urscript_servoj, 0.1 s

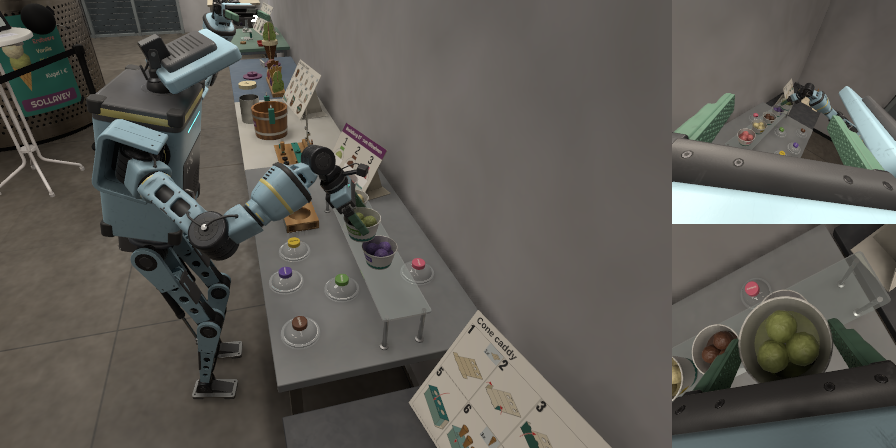R joints 79 47 -44 90 -128 89 31, 619 -374 271, 55 -6 -83, -8 -100 2, 99. L joints 59 87 16 112 -41 62 -3, 300 329 652, 56 -82 -8, -82 -57 10, 110. Torso joints 496. Base. Camera 491 -1305 915, 5 82 -58, 100 -6 0
servoj([1.3783, 0.8236, -0.7603, 1.5631, -2.2317, 1.5559, 0.5392]) # right
rq_move(26) # right
servoj([1.0323, 1.5166, 0.2796, 1.9614, -0.7106, 1.0827, -0.0559]) # left
rq_move(0) # left
set_torso([0.496])
set_base([0.000, 0.000, 0.0000])

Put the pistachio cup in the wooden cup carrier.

servoj([1.3501, 0.8116, -0.7646, 1.7036, -2.2032, 1.5892, 0.5900]) # right
rq_move(40) # right
